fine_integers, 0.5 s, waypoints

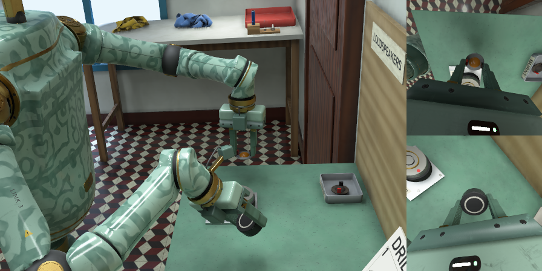R 524 -135 902, 58 29 -76, 76 -53 38, 55. L 516 176 904, 0 0 -100, 98 -21 0, 38. Base. Camera 533 -964 1490, -10 90 -43, 99 7 -7
52426,-13489,90173,24821,14928,10740,5488,51553,17606,90374,-24348,-19776,12,3832,0,0,0

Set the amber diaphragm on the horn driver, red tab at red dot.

52426,-13498,90181,24821,14929,10745,4489,52385,13696,90441,-17616,-25911,41,3631,-1,-3,-2
